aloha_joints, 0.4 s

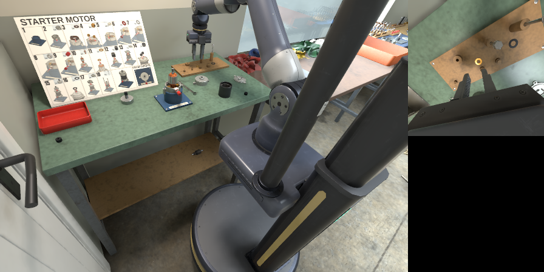R joints 2 55 51 0 74 8, 657 -21 922, 0 0 -100, -17 -98 0, 29. Torso joints 481. Base. Camera -227 519 1353, 59 -43 -69, -51 -85 9
[0.037, 0.967, 0.885, 0.005, 1.294, 0.136, 0.26, 0.481, 0.000, 0.000, 0.000]

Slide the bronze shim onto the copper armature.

[0.057, 1.017, 0.832, 0.002, 1.290, 0.116, 0.26, 0.481, 0.000, 0.000, 0.000]
